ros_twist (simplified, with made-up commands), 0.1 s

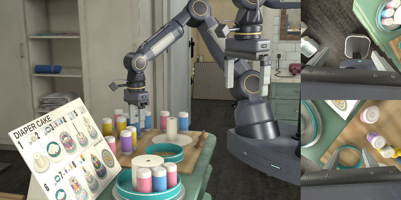R 457 -352 162, 1 0 -100, 1 -100 0, 59. L 415 161 375, 0 0 -100, 0 -100 0, 110. Base. Camera 1102 884 576, -48 -85 -23, -87 50 -2

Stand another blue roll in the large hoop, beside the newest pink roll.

right_twist: {linear: {x: -0.107, y: -0.217, z: 0.002}, angular: {x: 0.02, y: -0.01, z: -0.26}}
right_gripper: {position: 0.059}
left_twist: {linear: {x: 0.000, y: 0.000, z: 0.000}, angular: {x: 0.00, y: 0.00, z: 0.00}}
left_gripper: {position: 0.110}
cmd_vel: {linear: {x: 0.000, y: 0.000}, angular: {z: 0.00}}
